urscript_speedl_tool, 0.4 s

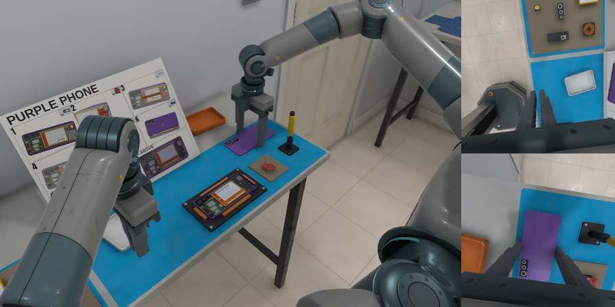R 65 683 866, 0 100 0, 69 0 -72, 79. L -172 570 383, 0 100 0, -70 0 71, 9. Base. Camera 1545, 0 66 75, 100 0 0

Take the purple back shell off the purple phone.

speedl(in_tool([0.002, 0.000, 0.001, 0.00, 0.00, 0.00]), a=5) # right
rq_move(69) # right
speedl(in_tool([0.000, 0.000, 0.000, 0.00, 0.00, 0.00]), a=5) # left
rq_move(236) # left
set_base([0.000, 0.000, 0.000])
